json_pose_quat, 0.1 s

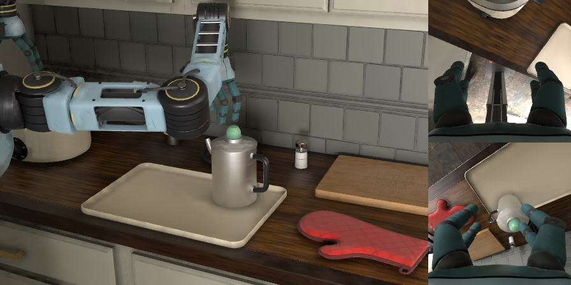R 324 -557 271, 1 -1 -100, 77 63 0, 69, tips 19 -43 131, 19 43 131, -19 43 131, -19 -43 131. L 513 -23 335, 0 0 -100, 0 -100 0, 112, tips 19 66 131, 19 -66 131, -19 -66 131, -19 66 131. Camera -1110 -629 773, 93 5 -37, 4 -100 -3
{"right": {"position": [0.324, -0.557, 0.271], "rotation": [0.007, 0.427, 0.904, -0.001], "gripper": 0.069, "thumb": [0.019, -0.043, 0.131], "index": [0.019, 0.043, 0.131], "middle": [-0.019, 0.043, 0.131], "ring": [-0.019, -0.043, 0.131]}, "left": {"position": [0.513, -0.023, 0.335], "rotation": [0.001, -1.000, 0.000, 0.001], "gripper": 0.112, "thumb": [0.019, 0.066, 0.131], "index": [0.019, -0.066, 0.131], "middle": [-0.019, -0.066, 0.131], "ring": [-0.019, 0.066, 0.131]}}

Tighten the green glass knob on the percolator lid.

{"right": {"position": [0.305, -0.549, 0.272], "rotation": [-0.002, 0.382, 0.924, -0.001], "gripper": 0.070}, "left": {"position": [0.514, -0.023, 0.335]}}
